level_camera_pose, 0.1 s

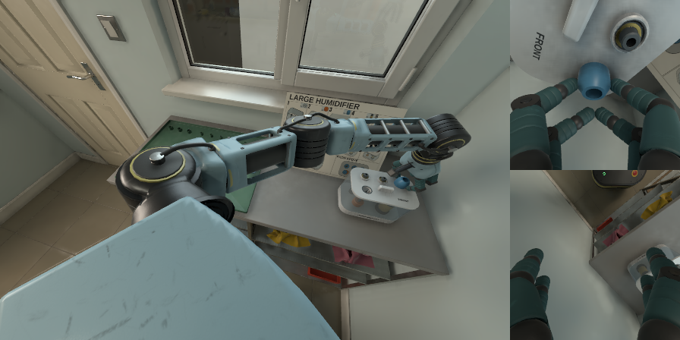R 421 270 -13, 0 100 0, -59 0 81, 112, tips 19 -66 131, 19 66 131, -19 66 131, -19 -66 131. L 495 452 316, 39 91 10, -25 0 97, 33, tips 18 23 130, 19 -26 131, -19 -8 126, -19 8 126. Base. Head 54 52. Camera 604, 0 79 61, 100 0 0
R605568247500600500441500581112t500500500i500500500m500500500r500500500 L624613329539591510475500597033t500500500i500500500m500500500r500500500 B500500500 E500500

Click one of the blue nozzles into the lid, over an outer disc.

L624612329539591510475500597067t500522500i500479499m500472504r500528504
